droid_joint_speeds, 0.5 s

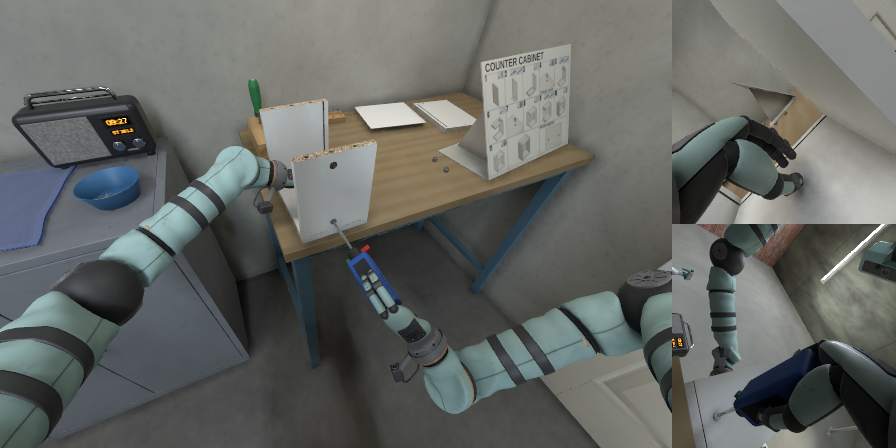R joints 67 56 -112 121 -61 -106 133, 419 -92 40, 93 36 3, -20 46 86, 37, tips 13 14 104, 18 63 105, 3 64 104. L joints 73 27 -40 56 115 -59 -35, 661 -7 33, 15 -40 -90, -31 85 -43, 15, tips 12 -27 104, 20 -54 105, 5 -54 105. Torso joints 197. Base. Head -4 35. Camera 172 -6 440, 70 -5 -71, -6 -100 1

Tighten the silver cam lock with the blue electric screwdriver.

[0.01, -0.02, 0.03, -0.04, 0.02, 0.03, 0.01, 0.72, 0.000, 0.000, 0.000, 0.000, 0.000, 0.000, 0.000, 0.000, 0.000, 0.00, 0.00, 0.00, -0.01, 0.01, 0.00, -0.01, 0.46, 0.001, 0.002, -0.002, 0.000, 0.000, 0.000, 0.000, 0.000, 0.000, 0.000, 0.000, 0.000, 0.000, 0.00, 0.00]
